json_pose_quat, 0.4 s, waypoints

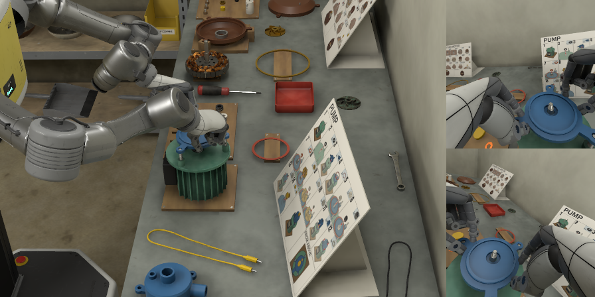R 621 -93 174, -10 25 -96, 86 51 5, 14, tips 15 29 135, 16 71 135, 7 47 70, -11 46 62. L 560 8 172, 25 -35 -90, -86 -50 -4, 3, tips 16 -37 134, 17 -64 135, 7 -49 68, -11 -46 60. Base. Camera 782 -1569 1246, -7 80 -59, 100 5 -4
{"right": {"position": [0.621, -0.093, 0.174], "rotation": [0.104, -0.485, -0.864, -0.086], "gripper": 0.014, "thumb": [0.015, 0.029, 0.135], "index": [0.016, 0.071, 0.135], "middle": [0.007, 0.047, 0.070], "ring": [-0.011, 0.046, 0.062]}, "left": {"position": [0.560, 0.008, 0.172], "rotation": [0.092, 0.844, -0.489, 0.201], "gripper": 0.003, "thumb": [0.016, -0.037, 0.134], "index": [0.017, -0.064, 0.135], "middle": [0.007, -0.049, 0.068], "ring": [-0.011, -0.046, 0.060]}, "base": [0.000, 0.000, 0.000]}

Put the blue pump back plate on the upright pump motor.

{"right": {"position": [0.618, -0.088, 0.153], "rotation": [0.106, -0.485, -0.863, -0.090], "gripper": 0.000, "thumb": [0.016, 0.032, 0.133], "index": [0.017, 0.068, 0.134], "middle": [0.006, 0.048, 0.073], "ring": [-0.011, 0.045, 0.065]}, "left": {"position": [0.562, 0.006, 0.149], "rotation": [0.090, 0.843, -0.490, 0.204], "gripper": 0.000, "thumb": [0.017, -0.075, 0.115], "index": [0.025, -0.026, 0.113], "middle": [0.007, -0.048, 0.068]}}
